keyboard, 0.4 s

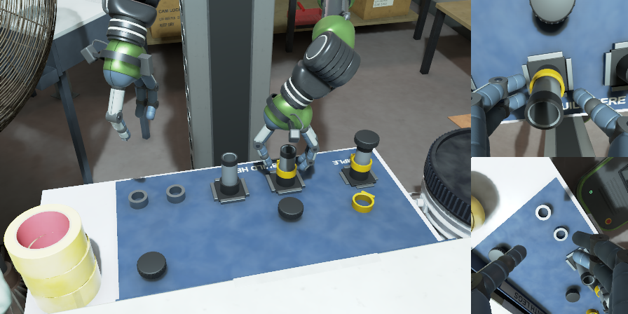R -176 466 682, 0 100 0, 34 0 94, 52, tips 0 -35 146, 12 34 147, -12 34 147. L 104 596 732, 3 100 -1, -100 3 3, 53, tips 0 36 145, 12 -35 147, -12 -34 146. Base. Camera 663, 0 63 78, 100 0 0

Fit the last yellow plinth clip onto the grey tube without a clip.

L> d40 r48 s17 e7 j1 x1
